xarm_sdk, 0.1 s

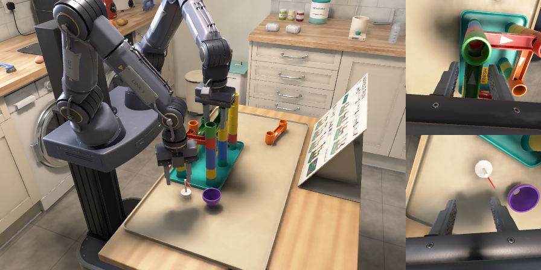R 402 -235 113, 0 0 -100, 84 55 0, 49. L 456 -74 226, 0 0 -100, -100 1 0, 42. Base. Camera 772 -901 761, -33 77 -55, 92 39 -2
right.set_servo_cartesian([401.6, -235.1, 112.6, 179.8, -0.2, 123.2])
right.set_gripper_position(380)
left.set_servo_cartesian([455.5, -74.0, 226.1, 179.8, -0.1, -90.5])
left.set_gripper_position(326)
base.move(0.0, 0.0, 0.0)

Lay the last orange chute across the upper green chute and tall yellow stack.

right.set_servo_cartesian([401.3, -234.2, 112.2, 179.8, -0.2, 123.2])
left.set_servo_cartesian([465.2, -51.4, 256.7, 179.7, 0.0, -91.5])
base.move(0.0, 0.2, 0.0)
